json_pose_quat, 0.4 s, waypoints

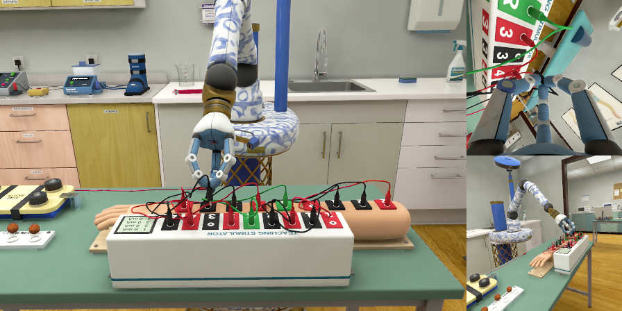R 718 -77 1011, 74 -7 -67, 67 -8 74, 6, tips 0 -15 147, 8 3 144, -8 3 143. Base. Camera 1356 -24 1297, -94 -1 -34, -1 100 -2
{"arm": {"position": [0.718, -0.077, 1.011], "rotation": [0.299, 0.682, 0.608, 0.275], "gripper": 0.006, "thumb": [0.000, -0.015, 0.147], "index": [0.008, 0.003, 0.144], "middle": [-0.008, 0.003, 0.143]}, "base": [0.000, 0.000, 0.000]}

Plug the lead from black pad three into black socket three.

{"arm": {"position": [0.721, -0.078, 0.985], "rotation": [0.308, 0.680, 0.603, 0.280], "gripper": 0.000, "index": [0.000, 0.002, 0.140], "middle": [-0.001, 0.001, 0.139]}}
